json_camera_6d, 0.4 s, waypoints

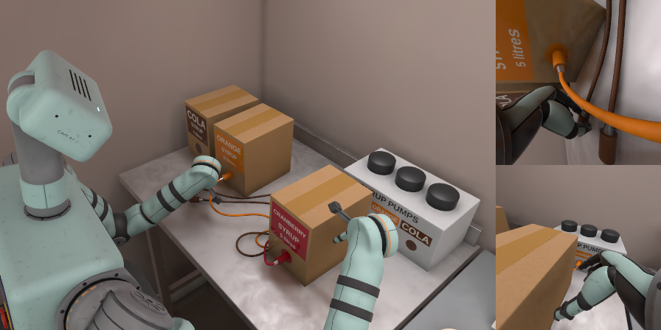R 233 148 921, -33 37 87, 82 -34 46, 54, tips 12 -6 104, 13 84 105, 6 37 62. L -158 67 1278, -53 52 67, -40 55 -74, 7, tips 13 -25 105, 13 -53 106, 5 -37 63. Base. Camera 828, 0 -80 -60
{"right": {"position": [0.233, 0.148, 0.921], "rotation": [-0.464, -0.865, 0.190, 0.822, -0.341, 0.455], "gripper": 0.054, "thumb": [0.012, -0.006, 0.104], "index": [0.013, 0.084, 0.105], "middle": [0.006, 0.037, 0.062]}, "left": {"position": [-0.158, 0.067, 1.278], "rotation": [0.753, 0.653, 0.080, -0.395, 0.546, -0.739], "gripper": 0.007, "thumb": [0.013, -0.025, 0.105], "index": [0.013, -0.053, 0.106], "middle": [0.005, -0.037, 0.063]}, "base": [0.000, 0.000, 0.000]}

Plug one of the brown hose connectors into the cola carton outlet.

{"right": {"position": [0.233, 0.148, 0.921], "rotation": [-0.468, -0.864, 0.189, 0.820, -0.344, 0.457], "gripper": 0.054, "thumb": [0.012, -0.006, 0.104], "index": [0.013, 0.084, 0.105], "middle": [0.006, 0.037, 0.062]}, "left": {"position": [-0.158, 0.067, 1.278], "rotation": [0.746, 0.662, 0.077, -0.404, 0.541, -0.738], "gripper": 0.000, "thumb": [0.013, -0.032, 0.103], "index": [0.014, -0.047, 0.104], "middle": [0.005, -0.037, 0.058]}, "base": [0.000, 0.000, 0.001]}
